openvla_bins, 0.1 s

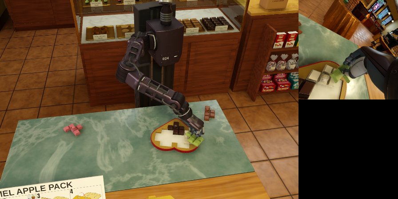R 215 158 1264, 1 79 62, 94 20 -27, 10, tips 13 26 104, 20 48 105, 5 50 105, -9 35 47, -18 35 43. Camera 1007, 0 -77 -64

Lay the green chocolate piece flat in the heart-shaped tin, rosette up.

108 126 131 127 113 115 0 128 128 128 128 128 128 128 128 128 128 128 128 128 128 128
